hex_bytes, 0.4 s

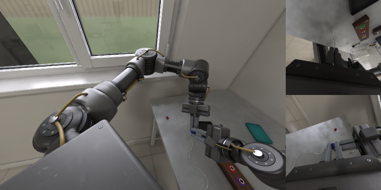R 230 404 212, -30 63 71, 13 -71 69, 13. L 242 419 237, -10 75 -66, 73 -39 -56, 4. Base. Camera 536, 0 65 76, 100 0 0

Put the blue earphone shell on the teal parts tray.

800800800800800800FF687D7FE806800800800FFF800800800
